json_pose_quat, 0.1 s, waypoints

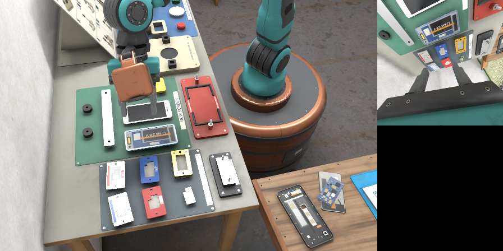R 658 -338 156, 43 12 -89, -23 97 2, 58. Camera 1170 -135 772, -62 -10 -78, -17 99 0
{"arm": {"position": [0.658, -0.338, 0.156], "rotation": [0.227, -0.110, 0.967, 0.035], "gripper": 0.058}}

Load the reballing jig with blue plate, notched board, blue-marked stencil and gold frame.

{"arm": {"position": [0.717, -0.314, 0.090], "rotation": [0.300, -0.143, 0.942, 0.048]}}
